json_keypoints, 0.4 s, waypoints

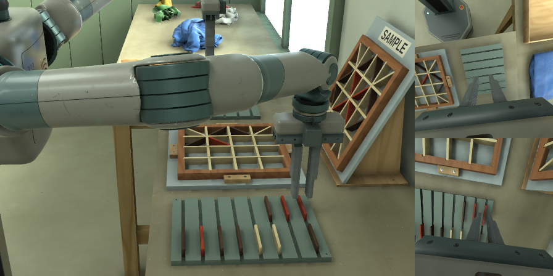R 691 -217 42, 0 0 -100, 100 1 0, 18. L 530 371 156, 0 0 -100, 0 100 0, 30. Camera 455 -1127 602, 4 90 -43, 100 -4 0
{"right": {"points": [691.1, -217.2, 162.3, 671.8, -217.6, 42.3, 709.6, -217.2, 42.2]}, "left": {"points": [529.7, 371.5, 275.9, 530.0, 396.3, 155.9, 530.0, 346.2, 155.9]}}

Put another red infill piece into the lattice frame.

{"right": {"points": [692.5, -220.6, 135.1, 674.0, -220.6, 15.0, 711.8, -220.6, 15.2]}, "left": {"points": [529.8, 371.5, 275.7, 530.0, 396.4, 155.7, 530.0, 346.3, 155.8]}}
